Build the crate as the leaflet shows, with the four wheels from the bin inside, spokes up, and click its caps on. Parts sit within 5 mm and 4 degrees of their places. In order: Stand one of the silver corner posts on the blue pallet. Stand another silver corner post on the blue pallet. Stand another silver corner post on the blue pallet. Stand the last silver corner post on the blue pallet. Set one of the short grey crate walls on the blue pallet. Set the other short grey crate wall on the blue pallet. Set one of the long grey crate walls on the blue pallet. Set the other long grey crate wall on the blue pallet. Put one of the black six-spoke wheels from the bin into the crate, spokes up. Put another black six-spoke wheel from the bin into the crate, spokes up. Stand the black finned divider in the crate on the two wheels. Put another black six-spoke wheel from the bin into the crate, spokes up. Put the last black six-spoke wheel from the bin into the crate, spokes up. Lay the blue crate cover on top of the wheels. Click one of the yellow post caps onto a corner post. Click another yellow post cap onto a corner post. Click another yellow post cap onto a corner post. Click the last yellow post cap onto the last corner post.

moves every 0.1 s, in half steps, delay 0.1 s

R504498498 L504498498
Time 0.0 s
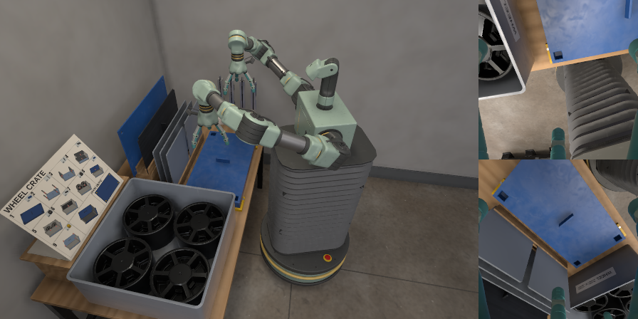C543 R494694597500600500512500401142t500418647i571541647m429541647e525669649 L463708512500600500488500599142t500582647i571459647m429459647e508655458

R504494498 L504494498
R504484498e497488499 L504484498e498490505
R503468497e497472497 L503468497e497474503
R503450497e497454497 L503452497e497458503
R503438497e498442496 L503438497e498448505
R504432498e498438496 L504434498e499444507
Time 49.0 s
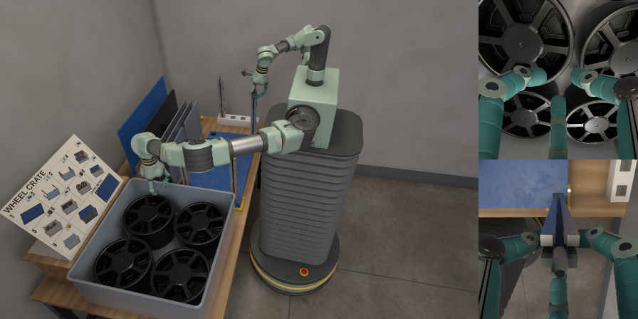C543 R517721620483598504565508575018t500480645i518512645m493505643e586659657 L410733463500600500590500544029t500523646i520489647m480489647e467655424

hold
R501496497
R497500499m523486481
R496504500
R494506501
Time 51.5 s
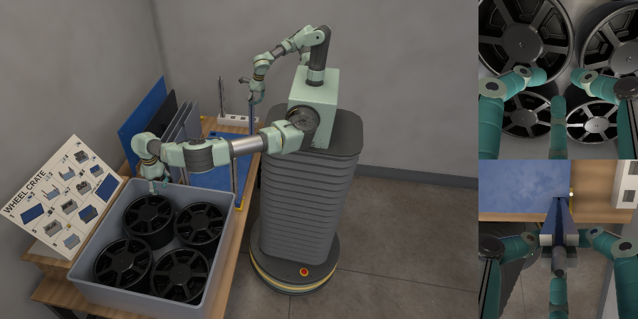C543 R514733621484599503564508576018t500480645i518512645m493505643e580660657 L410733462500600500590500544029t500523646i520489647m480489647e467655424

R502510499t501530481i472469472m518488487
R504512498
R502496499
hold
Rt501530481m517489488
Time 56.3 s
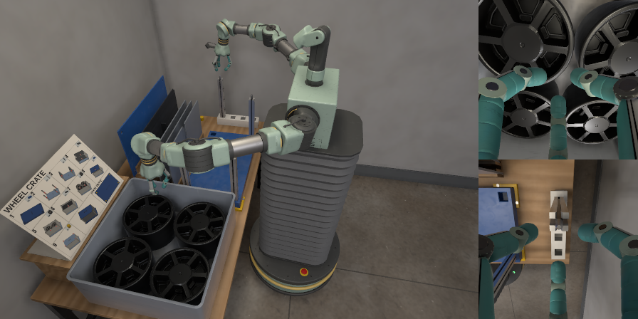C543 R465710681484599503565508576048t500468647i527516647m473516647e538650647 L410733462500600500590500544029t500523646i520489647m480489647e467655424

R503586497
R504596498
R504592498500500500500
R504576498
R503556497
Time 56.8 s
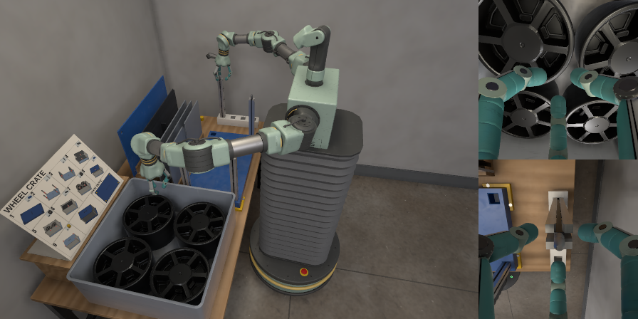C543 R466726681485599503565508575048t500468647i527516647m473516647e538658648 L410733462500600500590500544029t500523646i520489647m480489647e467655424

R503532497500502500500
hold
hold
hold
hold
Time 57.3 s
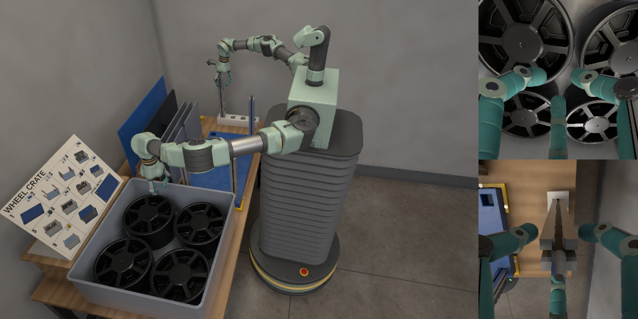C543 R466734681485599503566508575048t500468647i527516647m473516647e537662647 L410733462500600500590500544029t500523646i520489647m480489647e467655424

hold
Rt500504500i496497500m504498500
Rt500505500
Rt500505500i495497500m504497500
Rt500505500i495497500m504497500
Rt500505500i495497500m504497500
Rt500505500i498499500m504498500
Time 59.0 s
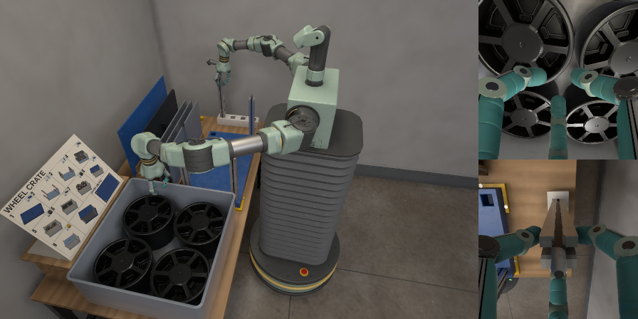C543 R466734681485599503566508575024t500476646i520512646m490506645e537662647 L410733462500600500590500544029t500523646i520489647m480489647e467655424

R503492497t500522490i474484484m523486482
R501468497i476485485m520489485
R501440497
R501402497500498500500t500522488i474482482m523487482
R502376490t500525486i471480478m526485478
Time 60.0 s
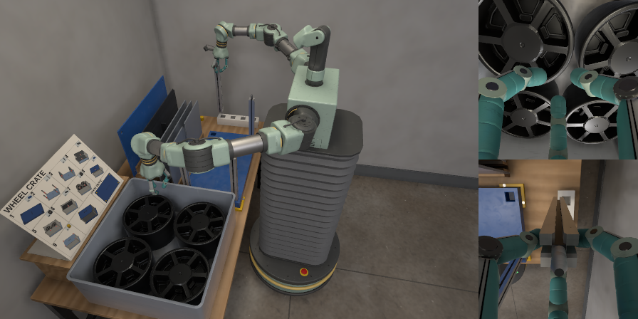C543 R463708669484599503565508575018t500479645i518512645m493504644e541647648 L410733462500600500590500544029t500523646i520489647m480489647e467655424

R479496356501500502500
R479500354
R480504358499500503500
R483524374499498503500
R487548396
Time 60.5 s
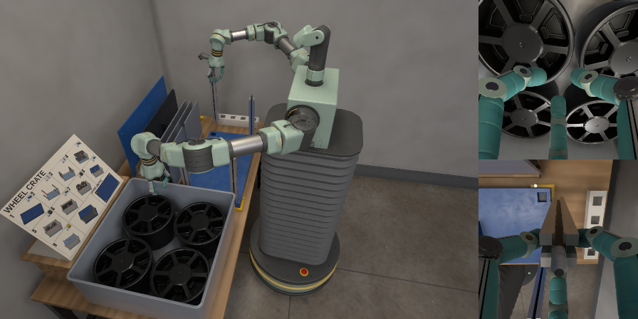C543 R458710640483598504565508576018t500479645i518512645m493504644e539645646 L410733462500600500590500544029t500523646i520489647m480489647e467655424

R492560433
R497558464
R501538488m527485476
R503518497
hold
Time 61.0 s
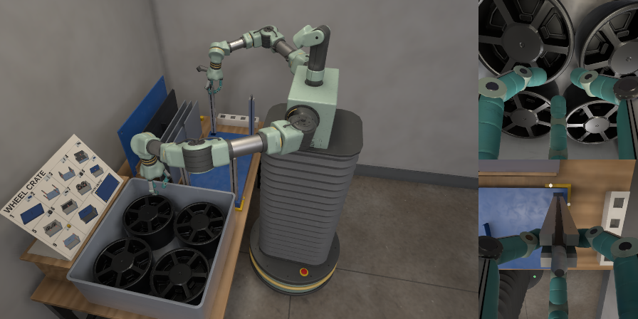C543 R457721632483598504565508576018t500479645i518512645m493504644e535650646 L410733462500600500590500544029t500523646i520489647m480489647e467655424

hold
R504494498501500502500
hold
hold
Rt500527484i468477474m527485477
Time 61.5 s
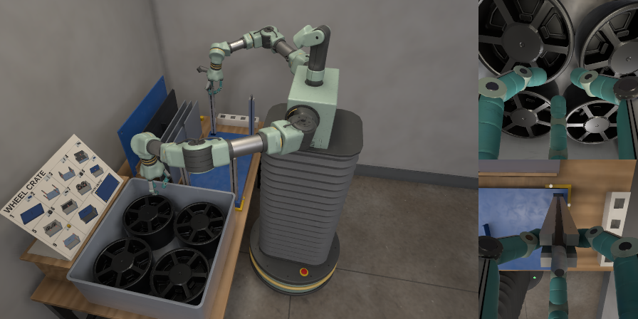C543 R457721632482598504564509576018t500479645i518512645m493504644e536651646 L410733462500600500590500544029t500523646i520489647m480489647e467655424

hold
R502496499
R500500500
R496504502
R496506500
R494506501
R494506501
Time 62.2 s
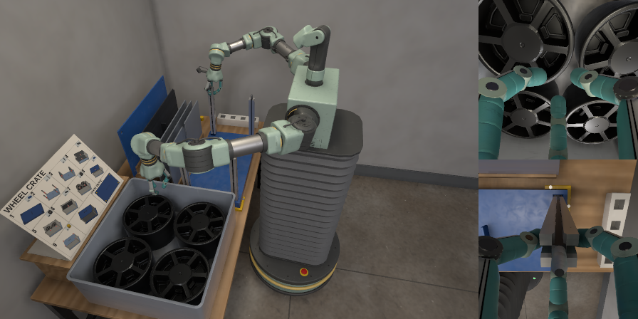C543 R456722632482598504564509576018t500479645i518512645m493504644e535651645 L410733462500600500590500544029t500523646i520489647m480489647e467655424

R496508502i468476473m526485478
R500508500
R502510499
R502510499
R502510499
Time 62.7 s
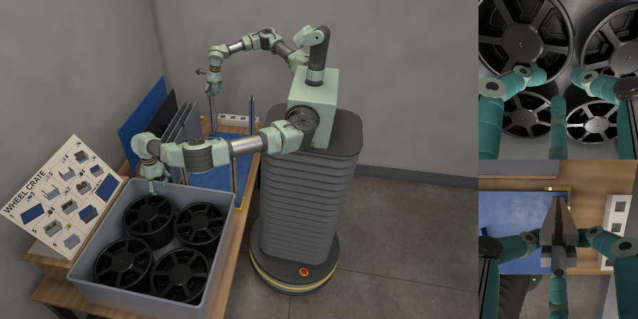C543 R455725633482598504564509576018t500479645i518511645m493504644e534653645 L410733462500600500590500544029t500523646i520489647m480489647e467655424

R499510498500500500500
R499510498
R497510499499500498500
R497508499t500527483m526486479
R497508499
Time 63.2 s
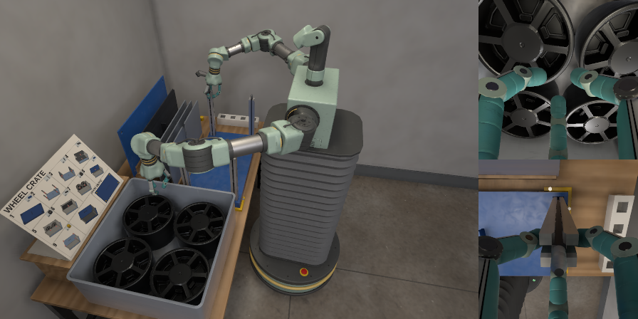C543 R454728633483599503565508576018t500479645i518511645m493504644e532655645 L410733462500600500590500544029t500523646i520489647m480489647e467655424

R497508499501498497500
R498510501
R500510500500500500500
R502510499
R504510498i469475473m525486480
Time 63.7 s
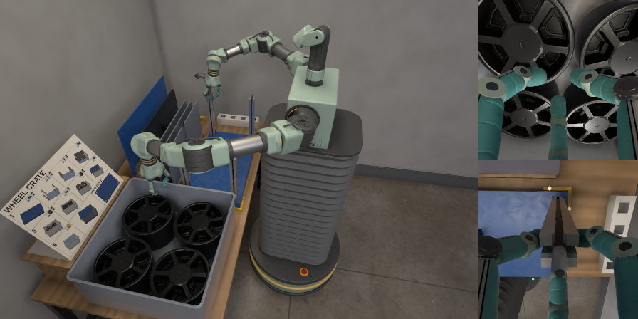C543 R454731633484599503564508576018t500479645i518512645m493504644e531656644 L410733462500600500590500544029t500523646i520489647m480489647e467655424

R504510498
R504510498
R502510499
R501510497
R501510497
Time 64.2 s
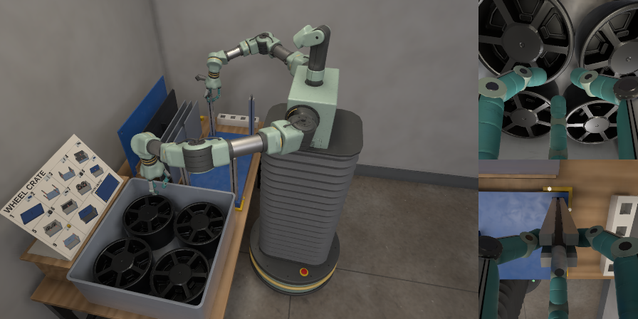C543 R454733633484599503565508576018t500479645i519511645m494504644e531657644 L410733462500600500590500544029t500523646i520489647m480489647e467655424

R504514498
R502496499m524486481
hold
hold
hold
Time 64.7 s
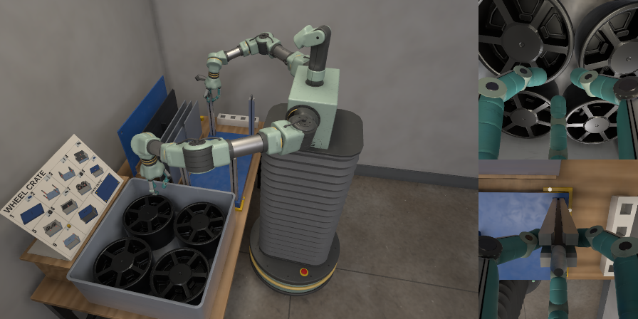C543 R453733633484599503565508576018t500479645i518511645m493504644e530658644 L410733462500600500590500544029t500523646i520489647m480489647e467655424

hold
hold
R504494500t500523487i472481479m520489486
Rt500509496i489491494m508496496
Rt500499500i501500500m499500500
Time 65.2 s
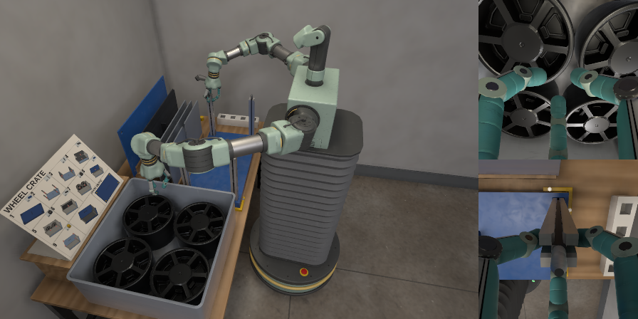C543 R454733633484599503565508576019t500479645i518512645m493504644e531657644 L410733462500600500590500544029t500523646i520489647m480489647e467655424

R504488498t500498500i502500500m499501500
R503470497t500497500i502501500m497502500
R504444498t500497500i502501500m497502500
R504412498t500487500i510505500m482510501
R505388498t500479501i518510501m473515502
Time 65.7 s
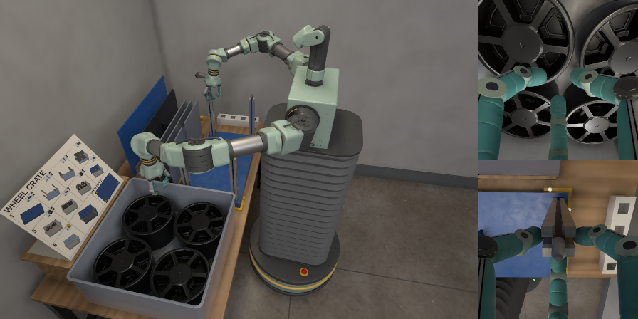C543 R454726633484599503565508576032t500471645i524514646m487508645e532654644 L410733462500600500590500544029t500523646i520489647m480489647e467655424

R514374498497498503500t500474501i523513501m469518502
R528374499493498510500t500473501i525514501m471517501
R550398500487496521500t500474500i525514500m473516500
R570428499483494532500t500472500i524514500m474515500
R584454502480492538500t500483500i519511499m478512499
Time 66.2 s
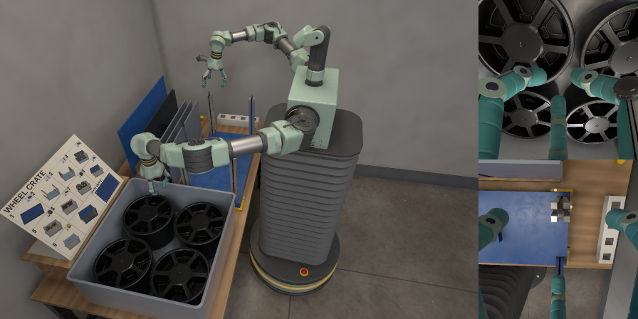C543 R460704632474597498562518577123t500428647i560535648m443534647e545646649 L410733462500600500590500544029t500523646i520489647m480489647e467655424

R589466502479492540500t500492500
R590472501477492541500t500495499
R590474499477492541500t500497500
R587474498479492540500
R587472498479492540500t500501500
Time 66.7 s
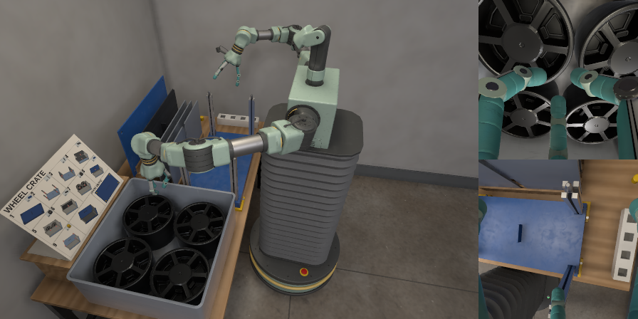C543 R477697633448583481548546575142t500417647i571541646m429541646e577656657 L410733462500600500590500544029t500523646i520489647m480489647e467655424

R587472498479492540500
R587472498477492541500
R587474498477492541500
R587474498477492541500e623546462
R585474499479492540500e616552457
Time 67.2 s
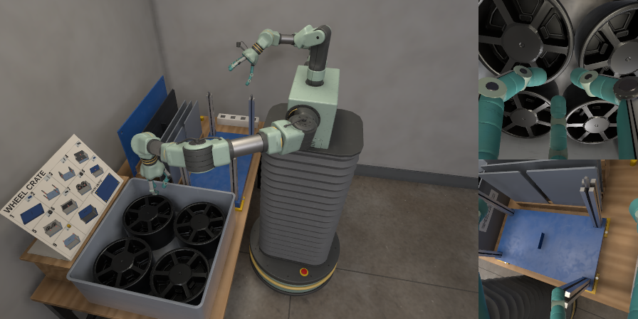C543 R494692632428561467527569568142t500418646i571541646m429541646e607665653 L410733462500600500590500544029t500523646i520489647m480489647e467655424

R585474499479492542500
R584476497478490543500
R584476497477490541500
R582476498479492540500
R575476497481492537500e556578444
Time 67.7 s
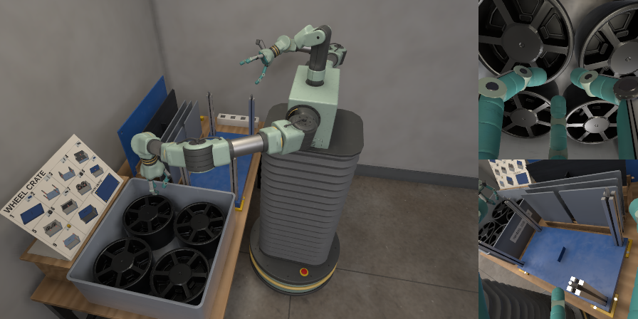C543 R511686632417532455500582557142t500418646i571541646m429541646e628679641 L410733462500600500590500544029t500523646i520489647m480489647e467655424

R562482496483494532500e538572452
R547486497486494524500
R529490496491496515500
hold
R505496498
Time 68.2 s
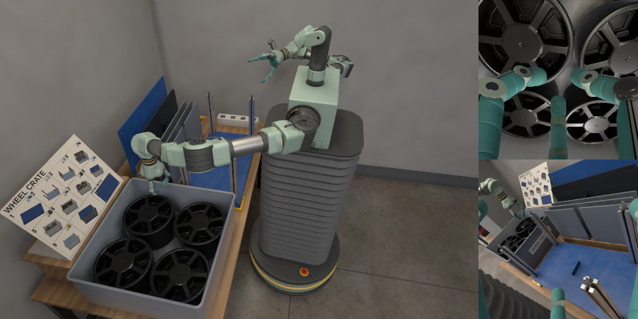C543 R520683632414514450485586549142t500418646i571541646m429541646e634690633 L410733462500600500590500544029t500523646i520489647m480489647e467655424

hold
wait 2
R501492497 L503494497
R501482497e497482503 L501482497e497486503
R503464497e497464503 L501464497e497468503
R503444497e497448503 L502444499e498450505
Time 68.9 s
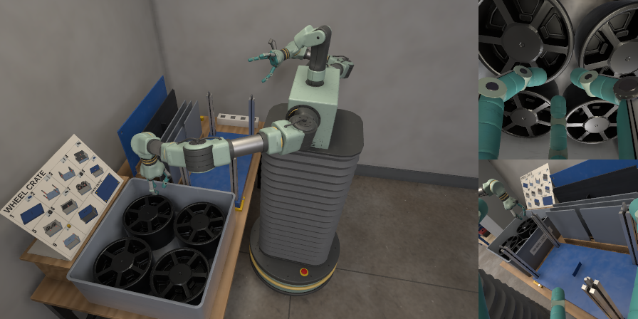C543 R520682632414513450485586549142t500418646i571541646m429541646e634688633 L410731462500600500590500544029t500523646i520489647m480489647e467653424

R504436498e495444504 L502436499e499444503
R504436498e495442504 L504438498e497444503
R502438499e495442504 L504438498e497444503
R501442497e497442503 L504442498e498446505
R501446497e497446503 L502448499e498450505
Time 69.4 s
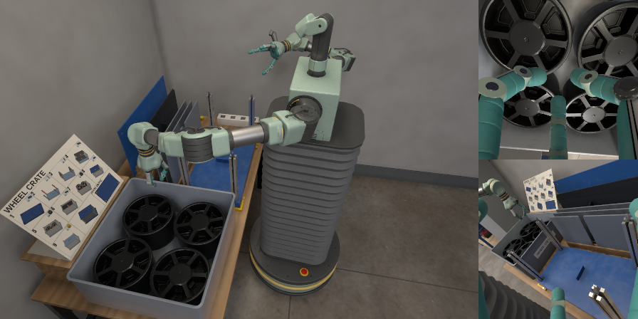C543 R520670632414513450485586549142t500418646i571541646m429541646e634678633 L410720462500600500590500544029t500523646i520489647m480489647e467643424

R501450497e497450503 L501452497e498454505
R503458497e496456502 L501458497e498460505
R503472497e497464499 Le498470505
Re497480499
R502494499
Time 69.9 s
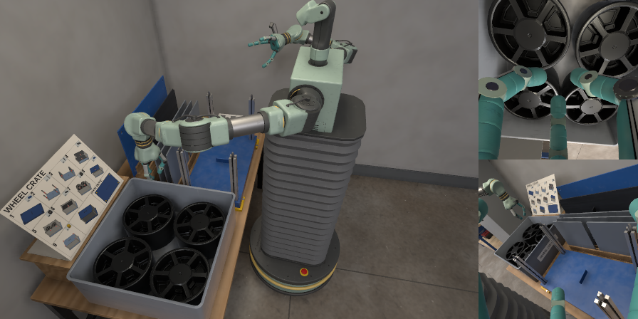C543 R520661631414513450485586549142t500418646i571541646m429541646e634667633 L410710462500600500590500544029t500523646i520489647m480489647e467633424

L502498499
hold
hold
hold
R503496497 B500500498
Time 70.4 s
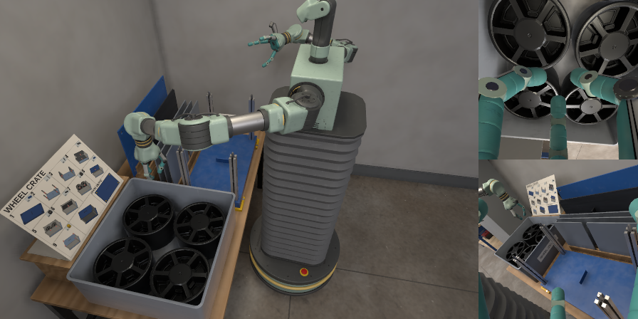C543 R520661632414513450485586549142t500418646i571541646m429541646e634667633 L410710463500600500590500544029t500523646i520489647m480489647e467633424

B499502490
B497506478
B495510464
B493513452
B492515442
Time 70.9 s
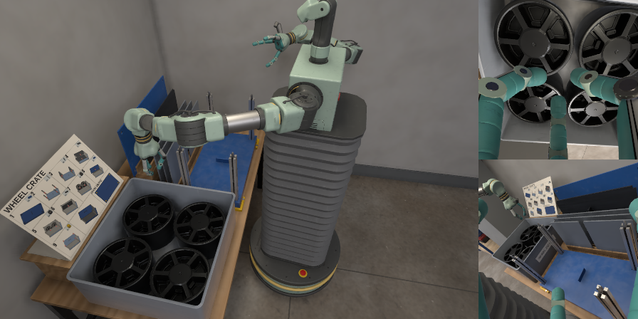C543 R528661633412513455488586550142t500418646i571541646m429541646e641667627 L408710470500600500592500539029t500523646i520489647m480489647e462633428

B491518433
B491520426
B490521422
B490520421
B491520422
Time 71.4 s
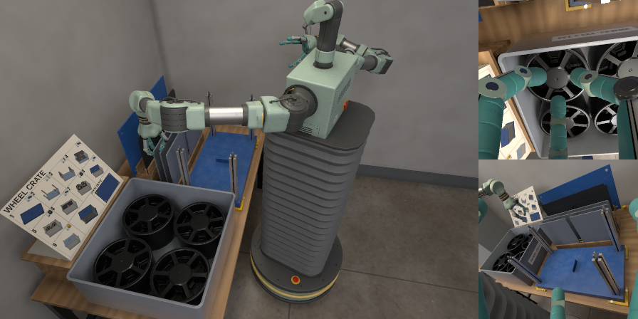C543 R564661629403513481502586551142t500418646i571541646m429541646e674667589 L404710505500600500599500512029t500523646i520489647m480489647e444633453

B491520426
B491518432
B492516440
B494513450
B495510462
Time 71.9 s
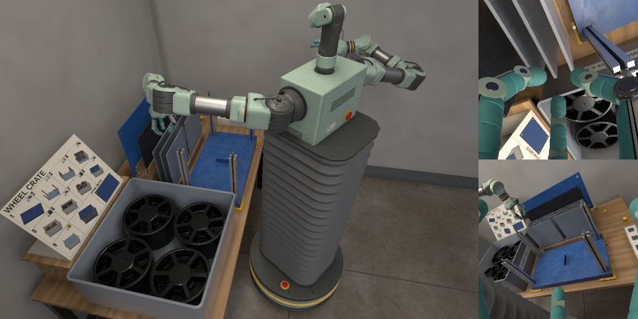C543 R594661617401513505514586549142t500418646i571541646m429541646e691667554 L409710536500600500599500487029t500523646i520489647m480489647e435633475

B497506476
B498503489
hold
hold
hold
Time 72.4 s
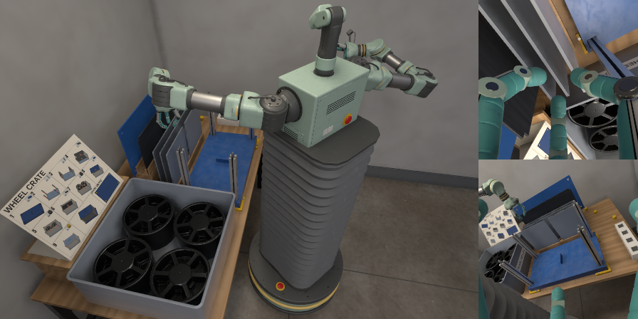C543 R601661613402513511517586548142t500418646i571541646m429541646e693667547 L412710544500600500598500481029t500523646i520489647m480489647e434633479

hold
hold
L501520497
L502546499
L503580501
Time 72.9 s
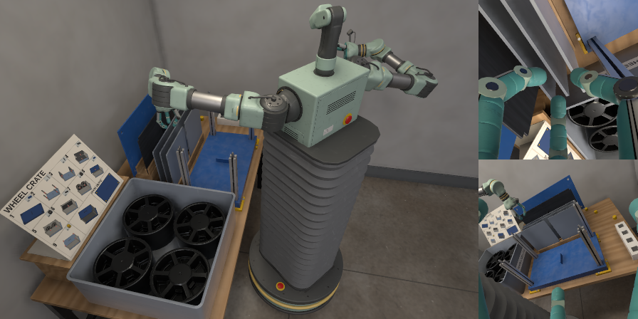C543 R601661613402513511517586548142t500418646i571541646m429541646e693667547 L412712544500600500598500482029t500523646i520489647m480489647e434634479

L503600503500502500500
L503610503
L503608503
L503590503
L503566501
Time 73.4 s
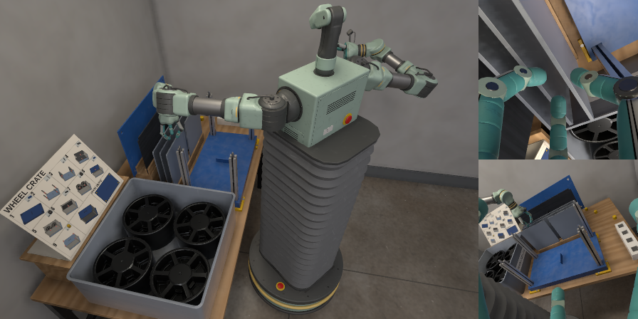C543 R601661613402513511517586548142t500418646i571541646m429541646e693667547 L412733545500600500598500481029t500523646i520489647m480489647e436648484

L503538501
L501516497
hold
hold
hold
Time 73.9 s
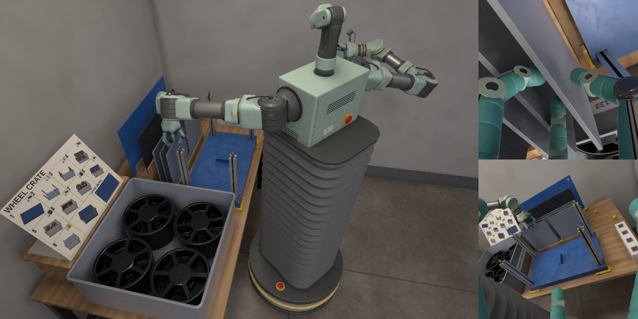C543 R601661613402513511517586548142t500418646i571541646m429541646e693667547 L412740545500600500598500481029t500523646i520489647m480489647e437651485

Lt500495500i496502500m504502500
L501498497
Lt500495500i495503500m505503500
Lt500495500i495503500m505503500
Lt500495500i495503500m505503500
Lt500495500i495503500m505503500
